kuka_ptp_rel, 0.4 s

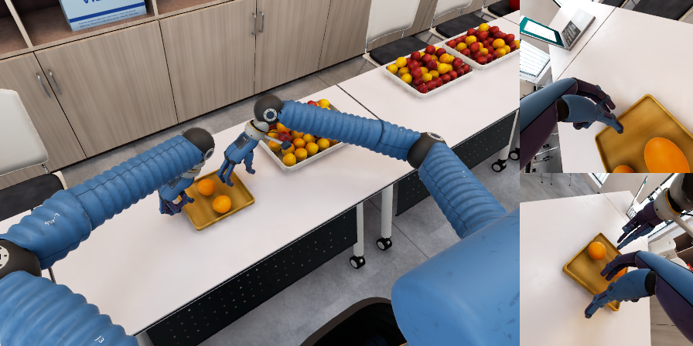R joints 74 38 -64 99 94 -73 -36, 729 -79 795, 0 0 -100, 0 100 0, 68, tips 15 0 143, 24 83 142, 6 83 142, -9 32 70. L joints 108 30 -108 101 86 -100 159, 729 118 795, 0 -18 -98, 0 -98 18, 30, tips 15 -19 144, 24 -64 142, 7 -64 142, -9 -31 71. Torso joints 239. Camera 127 282 1659, 52 -37 -77, -55 -84 4

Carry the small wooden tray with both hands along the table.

R: PTP_REL {A1 0.10, A2 -0.22, A3 0.00, A4 -0.03, A5 -0.08, A6 -0.05, A7 0.22}
R: GRIP(67.5)
L: PTP_REL {A1 0.05, A2 0.24, A3 0.03, A4 0.14, A5 -0.05, A6 -0.05, A7 -0.11}
L: GRIP(29.6)
